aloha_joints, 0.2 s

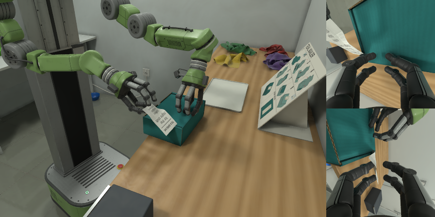R joints -21 -36 45 88 -10 -38 31, 560 -59 951, 90 16 -40, 40 6 91, 18, tips 19 -21 146, 18 13 146, -18 14 146, -18 -17 146. L joints -2 23 35 35 62 -106 -57, 639 57 899, 9 -49 -87, 6 87 -48, 20, tips 18 18 146, 18 -18 146, -18 -18 146, -18 18 147. Torso joints 760. Base. Camera 990 -545 1317, -52 68 -51, 79 61 2
[-0.034, 0.406, 0.614, 0.618, 1.086, -1.842, -0.986, 0.16, 0.018, 0.018, 0.146, 0.018, -0.018, 0.146, -0.018, -0.018, 0.146, -0.018, 0.018, 0.147, -0.373, -0.624, 0.785, 1.539, -0.168, -0.671, 0.548, 0.14, 0.019, -0.021, 0.146, 0.018, 0.013, 0.146, -0.018, 0.014, 0.146, -0.018, -0.017, 0.146, 0.760, 0.000, 0.000, 0.000]

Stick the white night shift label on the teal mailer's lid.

[-0.034, 0.403, 0.606, 0.620, 1.082, -1.830, -0.998, 0.23, 0.018, 0.027, 0.150, 0.018, -0.018, 0.147, -0.018, -0.018, 0.147, -0.018, 0.018, 0.147, -0.360, -0.620, 0.788, 1.533, -0.155, -0.670, 0.528, 0.15, 0.019, -0.022, 0.146, 0.018, 0.013, 0.146, -0.018, 0.014, 0.146, -0.018, -0.018, 0.147, 0.759, 0.000, 0.000, 0.000]
